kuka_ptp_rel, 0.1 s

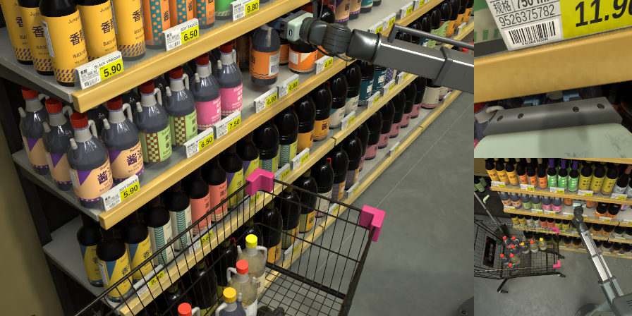R joints -77 102 152 150 106 34 71, 382 919 1170, 71 70 3, 70 -71 0, 32. Camera -976 1124 1708, 80 -7 -60, -8 -100 0

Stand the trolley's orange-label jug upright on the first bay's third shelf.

PTP_REL {A1 0.06, A2 -0.41, A3 0.0, A4 -0.1, A5 0.19, A6 -0.02, A7 0.04}
GRIP(0.5)
